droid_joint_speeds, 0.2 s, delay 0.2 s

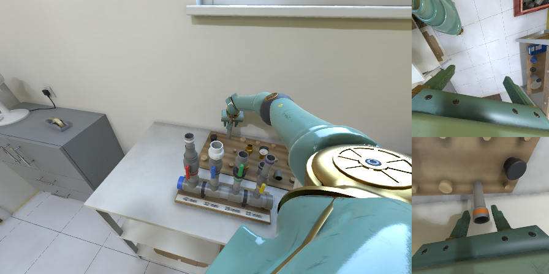R joints 78 55 -110 34 -96 47 -157, 527 -694 108, 29 -36 -89, 76 65 -1, 48. L joints 125 10 63 92 7 135 15, 213 580 529, 0 0 -100, 0 100 0, 110. Torso joints 396. Base. Head -46 40. Camera 107 -61 642, 53 -55 -64, -72 -70 0

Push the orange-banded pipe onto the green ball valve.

[0.01, 0.01, -0.01, 0.05, -0.02, -0.01, 0.04, 0.93, 0.00, 0.00, 0.00, 0.00, 0.00, 0.00, 0.00, 0.00, 0.000, 0.000, 0.000, 0.00, 0.00, 0.00]
